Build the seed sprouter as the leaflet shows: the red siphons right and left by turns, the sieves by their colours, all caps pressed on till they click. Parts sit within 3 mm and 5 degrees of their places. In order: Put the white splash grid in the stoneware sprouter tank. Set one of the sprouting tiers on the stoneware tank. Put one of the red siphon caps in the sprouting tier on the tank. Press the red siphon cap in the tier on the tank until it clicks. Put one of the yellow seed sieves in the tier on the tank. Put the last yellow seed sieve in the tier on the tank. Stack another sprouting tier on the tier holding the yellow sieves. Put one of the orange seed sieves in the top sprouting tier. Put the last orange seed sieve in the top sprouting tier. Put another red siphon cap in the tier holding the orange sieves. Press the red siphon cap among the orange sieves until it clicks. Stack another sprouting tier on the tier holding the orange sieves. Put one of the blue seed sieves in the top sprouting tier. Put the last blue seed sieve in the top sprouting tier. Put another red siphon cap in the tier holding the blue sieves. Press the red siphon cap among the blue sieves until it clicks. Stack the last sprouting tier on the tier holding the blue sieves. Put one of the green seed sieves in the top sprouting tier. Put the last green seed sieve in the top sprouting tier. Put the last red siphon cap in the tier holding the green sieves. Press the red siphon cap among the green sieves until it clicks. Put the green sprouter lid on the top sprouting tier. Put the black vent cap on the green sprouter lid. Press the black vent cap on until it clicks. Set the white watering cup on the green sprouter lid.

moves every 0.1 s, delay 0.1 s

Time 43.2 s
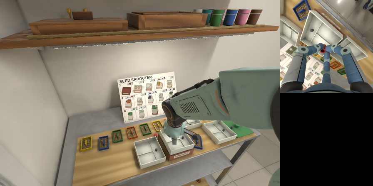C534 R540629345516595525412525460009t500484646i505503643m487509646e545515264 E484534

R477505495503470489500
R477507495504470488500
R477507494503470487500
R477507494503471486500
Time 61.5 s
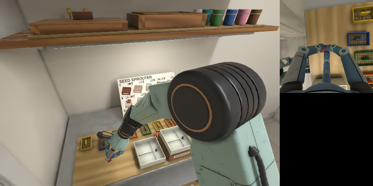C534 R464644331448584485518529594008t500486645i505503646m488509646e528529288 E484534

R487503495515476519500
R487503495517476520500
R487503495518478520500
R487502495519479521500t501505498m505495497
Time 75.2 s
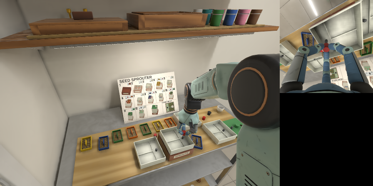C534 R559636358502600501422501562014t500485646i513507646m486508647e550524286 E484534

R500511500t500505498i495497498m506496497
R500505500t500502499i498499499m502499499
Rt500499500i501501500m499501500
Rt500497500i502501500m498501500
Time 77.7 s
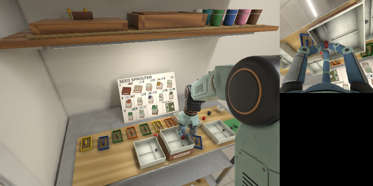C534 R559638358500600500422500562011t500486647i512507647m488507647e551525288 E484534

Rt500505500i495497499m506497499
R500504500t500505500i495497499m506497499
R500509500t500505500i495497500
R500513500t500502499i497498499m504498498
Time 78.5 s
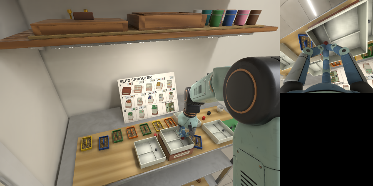C534 R559640359500600501422500562000t500491647i508503646m494503646e551526290 E484534

R500501503500500500500t500507497
R500501503
hold
Rt500507496i491495494m510494494
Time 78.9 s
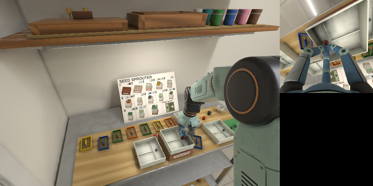C534 R559640359500600501422499562000t500493647i507504647m494504647e551525288 E484534

Rt500508496i490494494m511494494
Rt500509495i489494493m512493493
R500501500t500510495i488493493m513492492
R500500500i487492491m514492491
R500498500t500511494i485492491m515491490
R500492500i486493491m514492491
R498483502500498500500t500509495i488494493m512493492
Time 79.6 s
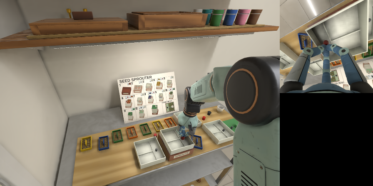C534 R559640359500600501422500562000t500493647i506503646m495503647e551525289 E484534

R491475509500492499500t500503497i495497496m505497496
R481475519499483499500t500493499i505503499m495503499
R471489529499474498500t500489500i510506500m489506500
R465503536499468498500t500490501
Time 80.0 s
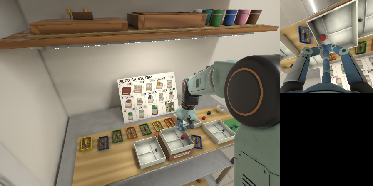C534 R554630363501600501414500551000t500491646i507503646m494503646e549525288 E484534

R462513539499465498500t500494501
R462518538500465498500
R465520535500468498500m499501500
R469519531500472498500
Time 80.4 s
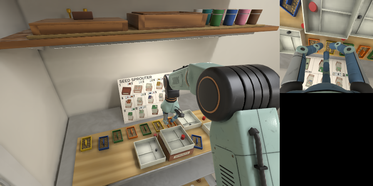C534 R539634379504600500400504504021t500481647i516509646m484509647e543535300 E484534

R478514522499480499500
R488508512500489500500
R496504505501495500500
hold
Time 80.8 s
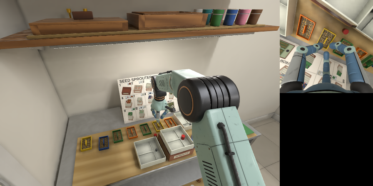C534 R529641389506600500404506473021t500481647i516509646m484509646e539544309 E484534

hold
hold
hold
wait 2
R500505500
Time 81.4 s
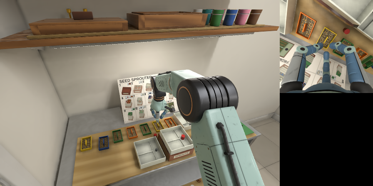C534 R529641389506600501404506471021t500481647i516509646m484509646e538545310 E484534

R501512500
R501521501
R501526501
R500524500
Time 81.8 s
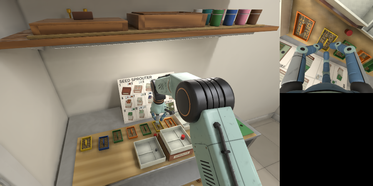C534 R529646390506600501404506471021t500481647i516509646m484509646e538546311 E484534

R500520500
R500514500
R500510500
R500505500
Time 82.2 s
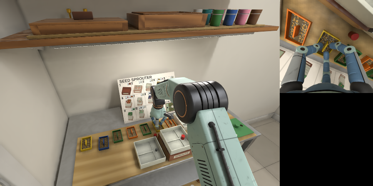C534 R529655390506600501404506471021t500481647i516509646m484509646e538550314 E484534

hold
hold
R500500500t500505500i496498500m504498500
hold
Rt500505500i496498500m504498500
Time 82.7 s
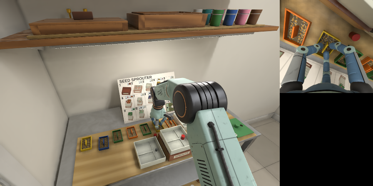C534 R529656390506600501404506471018t500484647i515508647m485509647e538551314 E484534

Rt500505500i496498500m504497500
Rt500501499i499499499m501499499
Rt500505498i494497497m506497497
Rt500508496i490494494m510494494
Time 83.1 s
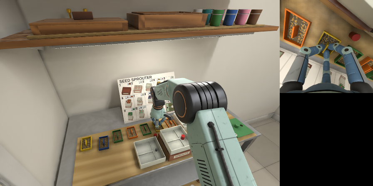C534 R529656390506600501404506471010t500488647i511506646m489506646e538551314 E484534

Rt500511495i487492493m513492493
Rt500510495i490493494m509493494
Rt500510495i493494496m507494496
R500499500
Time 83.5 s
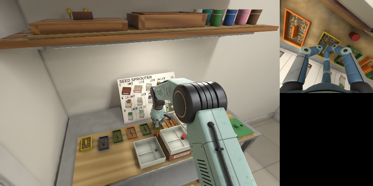C534 R529656390506600501404506471002t500489646i506505644m494505644e538551314 E484534

R500494500i493493496m507493496
R500486500i493493495
R500475500
R500467500
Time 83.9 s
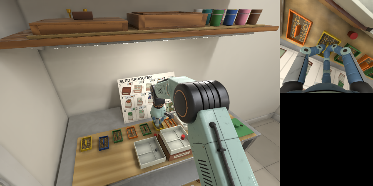C534 R529652390506600501404506471002t500489646i506505645m494505645e538549313 E484534

R500470500
R500480500t500511494i494493495m506493495
R500490500
hold
